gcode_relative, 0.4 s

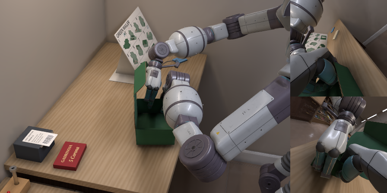R 670 -58 47, 14 27 -95, -10 96 25, 0, tips 17 45 152, 25 67 152, 9 57 77. L 610 -75 28, 34 6 -94, -18 98 0, 3, tips 21 -45 153, 29 -69 155, 6 -68 154. Base. Camera 326 1342 1028, 21 -81 -54, -97 -26 1

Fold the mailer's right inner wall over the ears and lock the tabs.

T1 G91 G1 X0.2 Y0.2 Z-14.0 A0.0 B0.0 C0.0 S0.1
T1 M100 (thumb) 0.2 1.6 -0.9
T1 M100 (index) 0.0 2.8 1.2
T2 G91 G1 X1.0 Y0.1 Z-1.2 A0.0 B0.0 C0.0 S0.0
